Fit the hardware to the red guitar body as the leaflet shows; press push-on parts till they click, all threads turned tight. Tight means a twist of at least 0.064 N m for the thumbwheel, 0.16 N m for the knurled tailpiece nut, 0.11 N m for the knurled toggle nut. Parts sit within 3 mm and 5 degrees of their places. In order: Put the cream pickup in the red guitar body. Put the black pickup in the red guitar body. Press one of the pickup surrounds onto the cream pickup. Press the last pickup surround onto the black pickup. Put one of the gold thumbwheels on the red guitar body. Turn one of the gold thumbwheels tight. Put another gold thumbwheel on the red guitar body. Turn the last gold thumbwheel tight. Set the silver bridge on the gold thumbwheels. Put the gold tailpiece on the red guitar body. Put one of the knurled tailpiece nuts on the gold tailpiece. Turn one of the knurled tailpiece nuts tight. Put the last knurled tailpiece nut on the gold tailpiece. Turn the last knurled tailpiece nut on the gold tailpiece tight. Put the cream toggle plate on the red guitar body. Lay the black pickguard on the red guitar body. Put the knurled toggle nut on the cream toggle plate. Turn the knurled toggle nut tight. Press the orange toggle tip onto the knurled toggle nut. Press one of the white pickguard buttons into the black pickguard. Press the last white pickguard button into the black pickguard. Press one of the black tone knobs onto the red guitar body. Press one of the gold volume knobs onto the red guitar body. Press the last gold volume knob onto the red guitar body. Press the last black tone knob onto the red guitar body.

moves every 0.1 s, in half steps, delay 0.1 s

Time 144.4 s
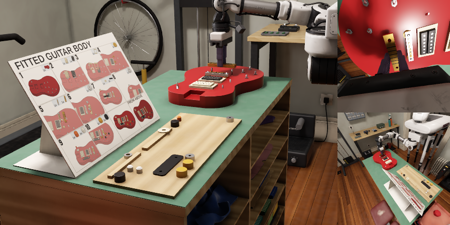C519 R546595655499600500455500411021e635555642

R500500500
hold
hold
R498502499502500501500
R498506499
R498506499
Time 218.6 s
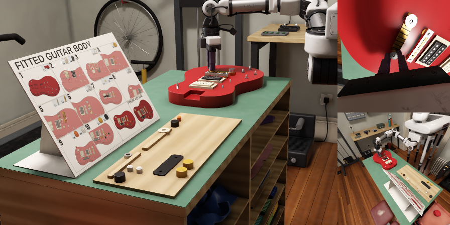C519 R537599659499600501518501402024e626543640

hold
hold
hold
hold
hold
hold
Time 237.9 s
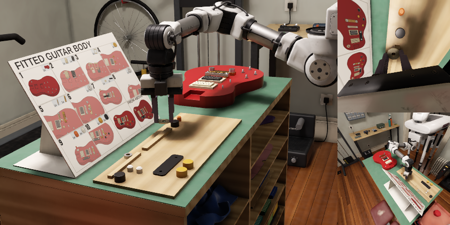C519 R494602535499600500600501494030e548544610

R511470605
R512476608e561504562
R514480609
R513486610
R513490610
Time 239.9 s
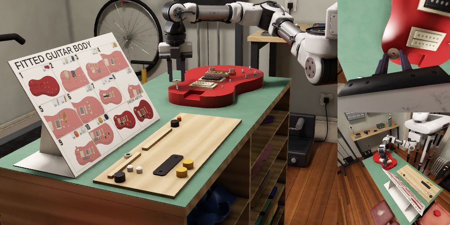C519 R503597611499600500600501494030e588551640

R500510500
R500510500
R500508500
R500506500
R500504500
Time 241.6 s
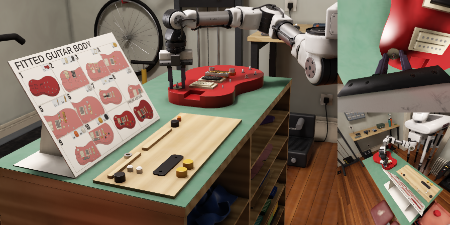C519 R503603611499600500600501494030e589553641

R500502500500500500510
hold
hold
hold
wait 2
R500492500
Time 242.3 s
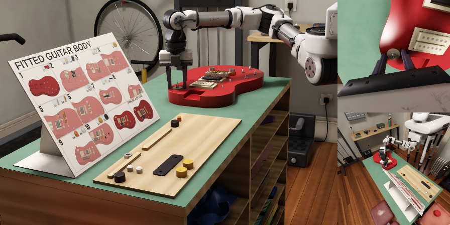C519 R503603611499600501600501494040e588553641

R500472500
R499456486500490500500
R497456454500470500500
R497468424500454500500
R495482404500444500500e454502484
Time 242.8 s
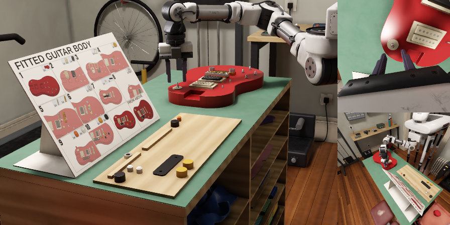C519 R503595605499600500600501508040e587550640

R495494396500440500500
R494498394498438499500
R497500393498438499500
R497502393500438500500
R495504392500438500500
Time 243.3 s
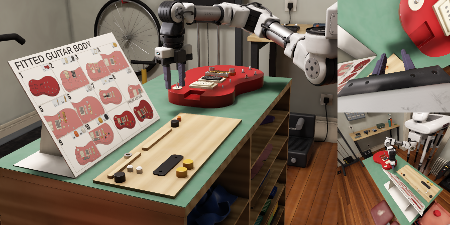C519 R502594574499600500577500564040e570551632

R495504392500438500500
R495504392500440500500
R496506395499440502500
R496508395497438501500e434516444
R496508395498438499500e432518435
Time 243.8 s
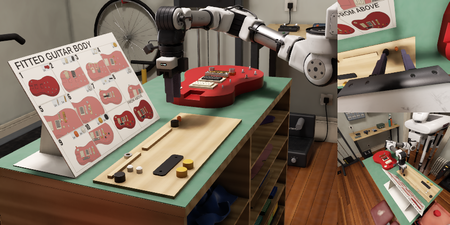C519 R500595549499600500535500594040e555551622

R494508394500438500500
R494508394500440500500
R497510393499440502500
R496512395499438502500
R496512395500438500500
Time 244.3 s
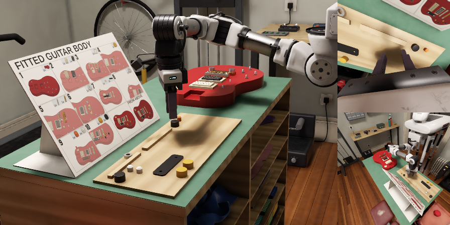C519 R499597520499600500479500598040e539554603

R494512394500440500500
R497514393500440500500
R496518395499438502500
R496518399499440502500
R495520408500446500500
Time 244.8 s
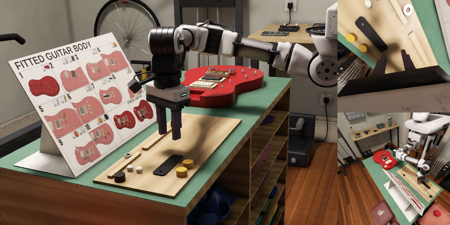C519 R498601492499600500430499571040e528557579

R497522424500454500500
R499522448497466501500
R499518471497480501500
R497508489499492502500
R499502497
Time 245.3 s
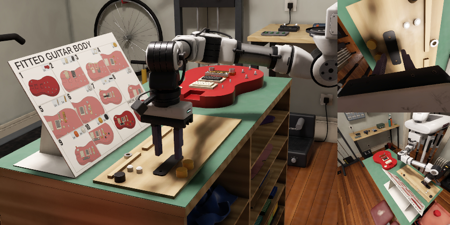C519 R497606477499600500411499545040e525561562

R500500500500500500500
hold
hold
R502512501
R502522501
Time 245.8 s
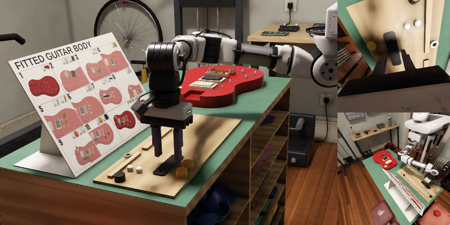C519 R497607477499600500411499545040e525561563

R500526500
R500522500
hold
R500504500
hold
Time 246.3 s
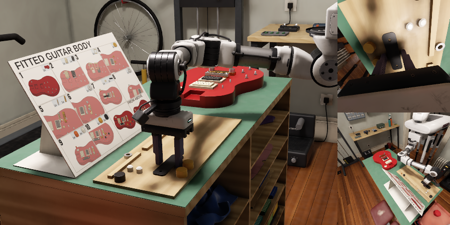C519 R497611477499600500411499545040e524563563

R500500500500498500481
hold
R500500500500500500500
hold
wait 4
R501478503
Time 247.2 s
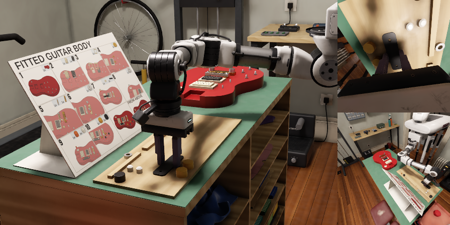C519 R497611477499600500411499545030e524563563

R503456511e503484507
R513448541e507482539
R525456574e510486572
R533466597
R536476606e528476604
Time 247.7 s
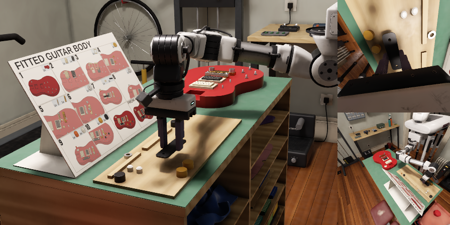C519 R501601488498600500410499545030e527559576

R538482607e542462609
R540486608e547474608
R540488608e548494602
R539490610e554502600
R539490610
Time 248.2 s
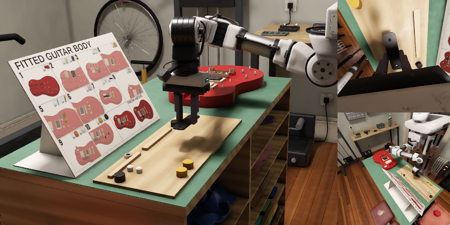C519 R510598513498600500411498545030e536555599

R539492610
R539494610e587484592
R539496610e596482588
R539496610
R538496607e603498574
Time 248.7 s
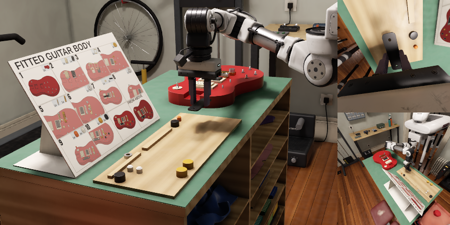C519 R520596542498600501411498545030e557553624

R537498609499500497500e614490567
R539496610
R540498608e619506551
R538500607e622500538
R537500609e621502529
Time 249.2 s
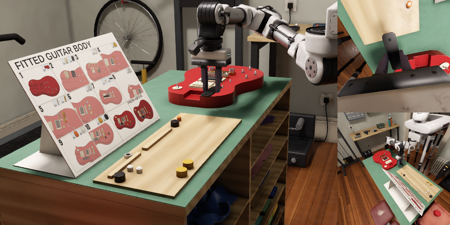C519 R531595571499600500410499545030e586554641

R538502607e622494518
R538504607e615502511
R538506607e611498502
R534508602e599496494
R531510591e581504493
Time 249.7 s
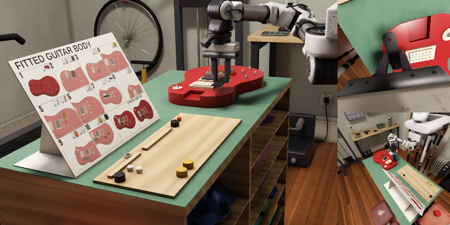C519 R541596599500600500410500544030e618554645

R524512568
R515514544
R507510523
hold
R500500500
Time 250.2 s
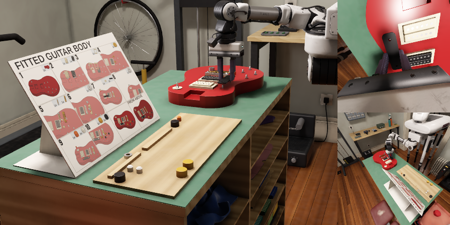C519 R547599616500600500410500544030e631557644

hold
hold
R500504500
R500510500
R500510500
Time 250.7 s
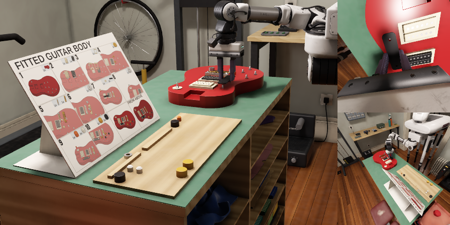C519 R547599616500600501410500545030e631557644

R500508500
R500506500
R500506500
hold
hold
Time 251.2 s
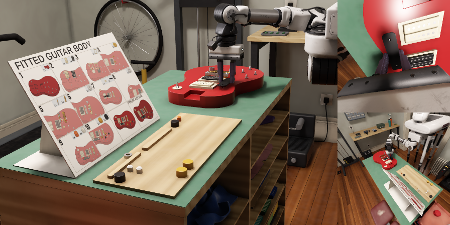C519 R547601616500600501411500545030e631558644

hold
R500504500
R500510500
R500512500
R500510500
hold
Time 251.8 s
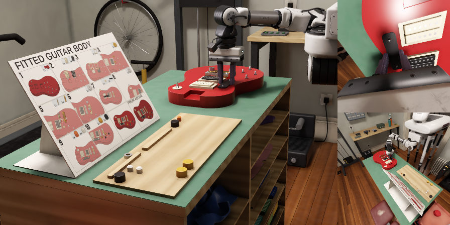C519 R547603616500600501411500545030e631559644

hold
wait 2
R500502500500500500510
R500502500500500500507
hold
hold
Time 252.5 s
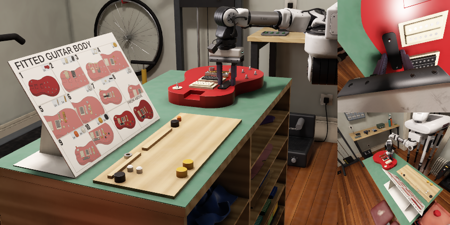C519 R547604616500600501411499545040e631559644

R499490497500498500500
R495470492500496500500
R483460474500488500494
R465464442500478500500
R450476416500470500500
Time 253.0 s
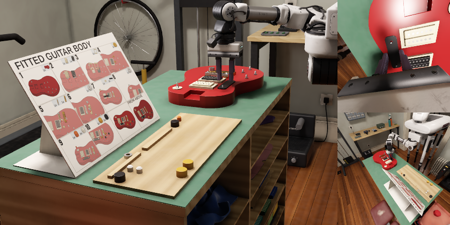C519 R543597609500600501407499536031e625555644

R445484406500466500500
R443492405500466500500
R441496404500466500500
R442500402500466500500
R442502402499464502500
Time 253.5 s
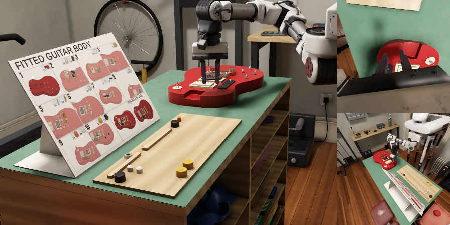C519 R529595587500600501400500509031e602551643

R441502404497464501500
R441504404498466499500
R442506402500466500500
R442508402499466502500
R442508402499466502500
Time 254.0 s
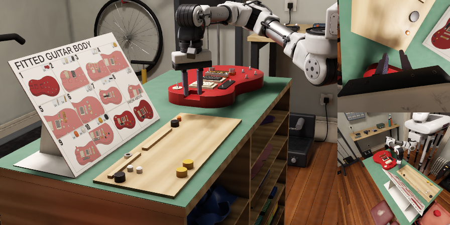C519 R514596561500600501403500477031e572548632

R441508404499466502500
R441510404499466502500
R441512404499466502500
R442512402499466502500
R444512403500466500500
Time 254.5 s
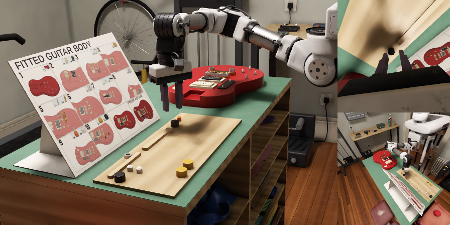C519 R498598535500600500415500448031e548550613

R443514405500466500500
R440516405499466502500
R440516405501466503500
R441518404501466503500
R444520408499466502500
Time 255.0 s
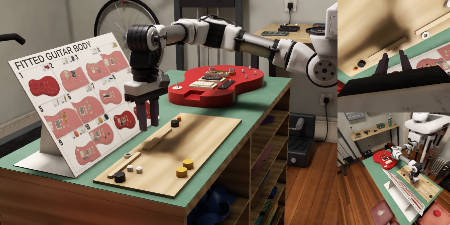C519 R481602507500600500437500422031e529555582

R448522415499468502500
R457522432499474502500
R468520453499482502500
R481516474499488502500
R492508490
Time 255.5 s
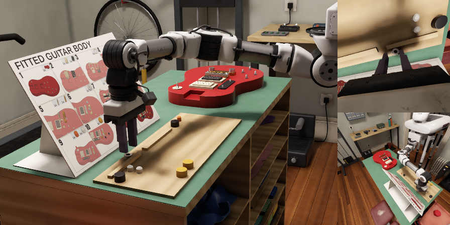C519 R472607490499600500455499411031e525559563

hold
hold
R499508502
R499516502
R499518502
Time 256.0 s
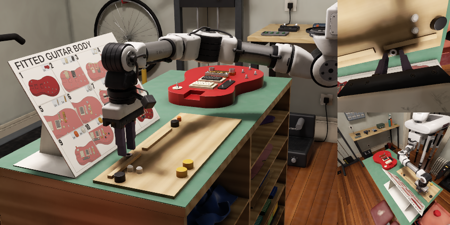C519 R471609490499600500456499410031e525560563

R500514500
R500510500
hold
hold
R500498500500500500480
hold
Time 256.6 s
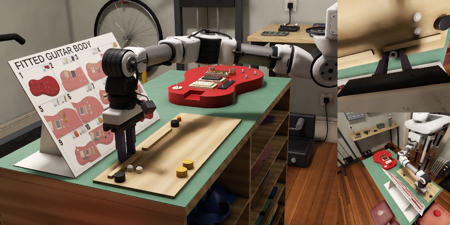C519 R471611490499600499456499410031e525561564

hold
hold
hold
hold
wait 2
R502480504
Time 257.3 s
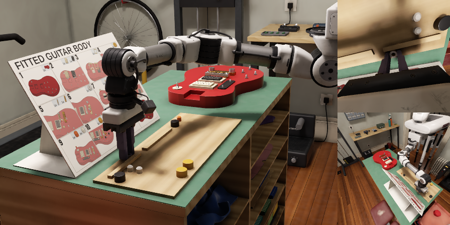C519 R471611490499600499456499410020e525561563

R504460512500498500500
R509450538500494500500
R515454568500490500500
R521462590500488500500
R525468597501488498500
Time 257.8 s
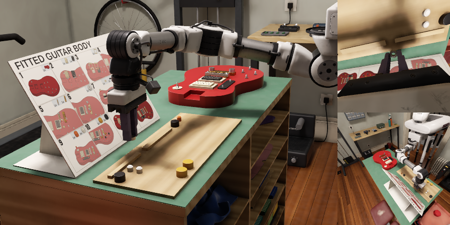C519 R474601501498600499460499408020e526557571

R528476601501488498500
R527480603499488497500
R526484604499488497500
R526486604501488498500
R527488603501488498500
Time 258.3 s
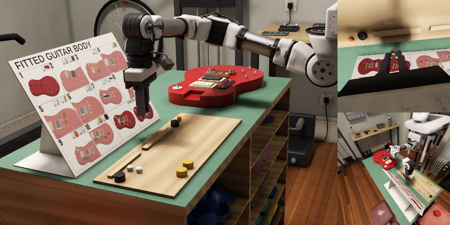C519 R482595530499600500472499404020e537553600

R526490604501488498500
R526492604500488500500
R526494604500488500500
R526494604501488498500
R526496604501486498500e566492561
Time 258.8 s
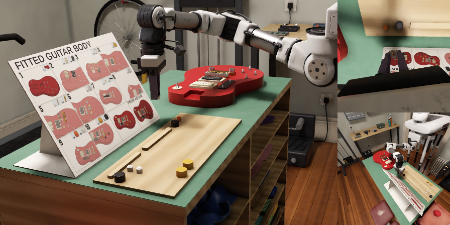C519 R489593558499600500483500401020e552555620

R526498604500486500500e574478556
R527498605500488500500
R528500604501488498500
R526502604501488498500
R524502603500488500500
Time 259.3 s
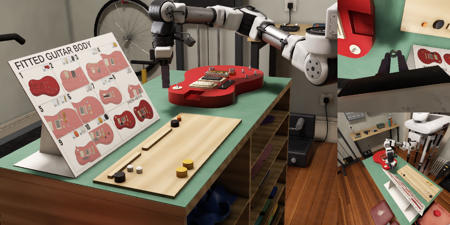C519 R496593586499600500495500400020e571554634

R527504603500488500500
R525508594500488500500
R522510583500490500500
R516512563503494499500
R510514541503496499500
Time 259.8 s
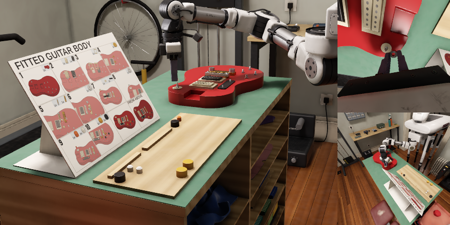C519 R502594608499600500504500400020e583558640

R505510519
hold
hold
hold
R500504500
R500510500
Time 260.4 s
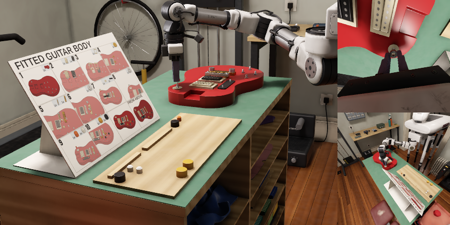C519 R503596611499600501505501400020e586559642

R500512500
R500512500
R500508500
R500506500
R498506499
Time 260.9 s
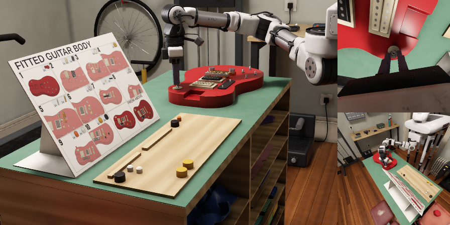C519 R503599611499600501505501400020e586561642

R498506499
R500504500
hold
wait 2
R500502500
R500506500
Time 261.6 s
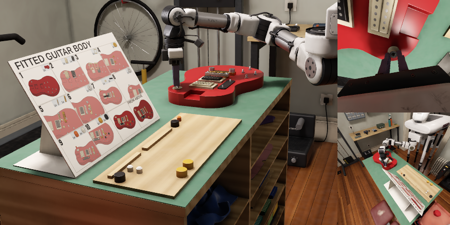C519 R503600611499600501505501400020e586561642

R500508500
R500508500
R500506500
R500504500
hold
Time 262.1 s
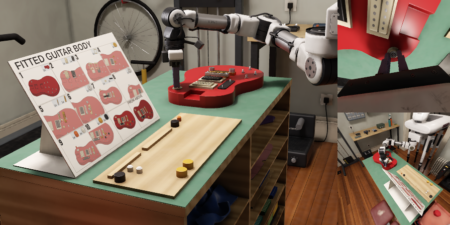C519 R503601611499600501505501400020e586562642

hold
R500504500500542500500
R499504502500586500500
R501504503498606499500
R502504501500608500500
R500504500500606500500
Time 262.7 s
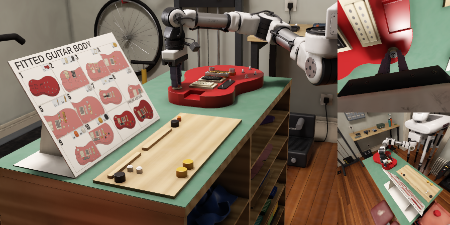C519 R503601612499600500449500414020e586560642

R500504500500606500500
R500504500500608500500
R501504498499608502500
R501504498500608500500
R499504497500608500500
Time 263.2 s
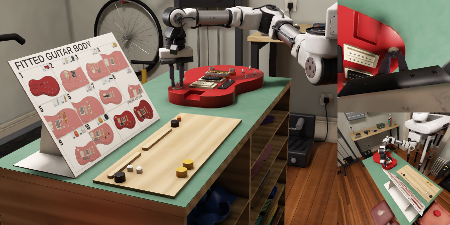C519 R503601612499600501400499503020e589553641

R499504497500608500500
R498504496499606502500
R497504498499606502500
R497504498500608500500e501494498
R497504498500608500500
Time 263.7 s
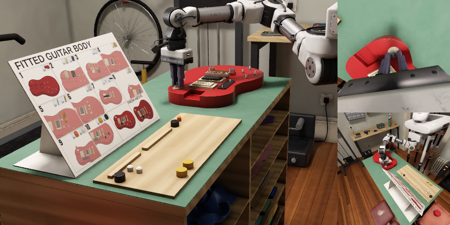C519 R504601612500600500446499584020e590547639

R495502497499608502500e499504502
R495502497501608503500e496510502
R494502499501608503500
R494502499501608503500e497498498
R493502500501608503500e497504501
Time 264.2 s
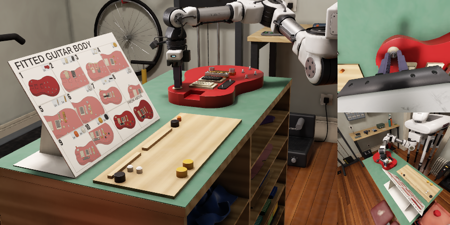C519 R504601611500600500530500595020e590547639

R493502500499606502500
R493502500502606501500e497504501
R495502501502608501500
R493502503502608501500e500498500
R493502503502608501500e498510503
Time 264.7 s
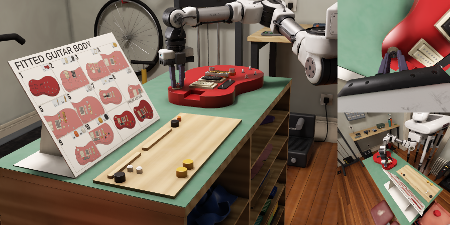C519 R504602610500600500596500529020e589547639

R495502504502608501500
R495502504500608500500
R495502504500604500500
R497502505502586501500
R498502503502564501510
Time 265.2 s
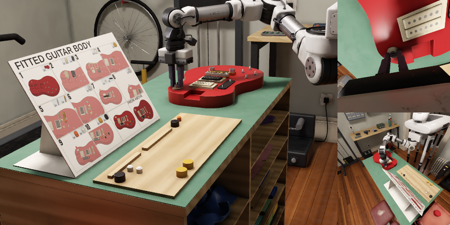C519 R503602611499600500576500435020e589543638

R498502503502536501507
hold
hold
R500500500500500500500
hold
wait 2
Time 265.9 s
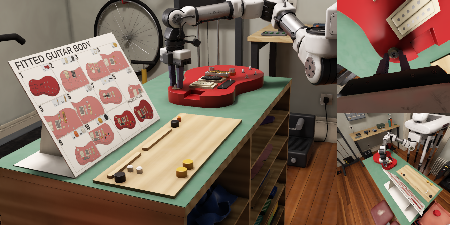C519 R503602611499600500565501424027e590541637

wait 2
R500500500500456500500e498520508
R500500500500412500500
R499500502500392500500
R500500500500390500500
R500500500500390500500
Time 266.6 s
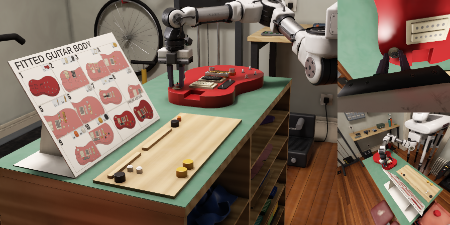C519 R503602611499600500597501474027e589546639

R500500500500392500500
R500500500500392500500
R500500500500390500500
R502502501502390501500e496530507
R500500500499392502500
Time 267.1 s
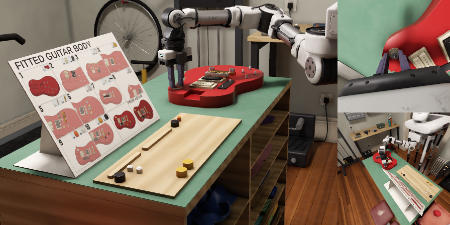C519 R503602611500600500574500568027e588553641

R500500500500392500500
R500500500500390500500
R501500498500390500500
R500500500500392500500e497506501
R500500500500392500500e503492499
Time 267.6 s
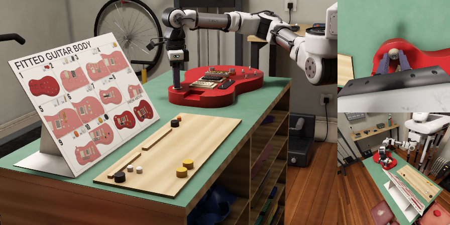C519 R503602611499600500483500599027e587559642

R502500501500392500500
R502500501500390500500
R500500500500390500500e502502501
R500500500500392500500e505486499
R500500500500392500500
